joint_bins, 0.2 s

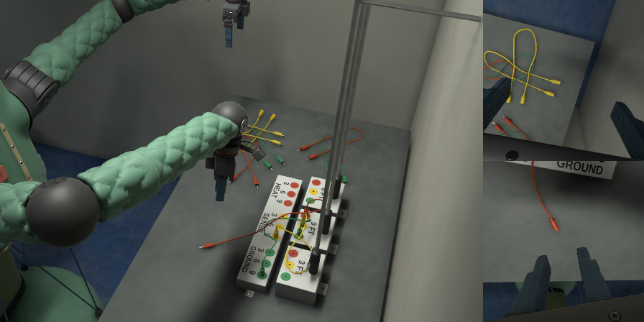R joints 117 11 -110 96 -64 86 56, 692 121 209, -6 -20 -98, 36 -92 17, 30. L joints -32 87 58 105 94 -116 14, 540 720 302, 0 0 -100, 0 100 0, 110. Torso joints 509. Base. Camera 1032 -835 1249, -21 71 -68, 95 30 1

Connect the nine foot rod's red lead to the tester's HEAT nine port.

114 127 124 122 138 134 111 71 128 128 128 128 128 128 128 255 128 128 128 128
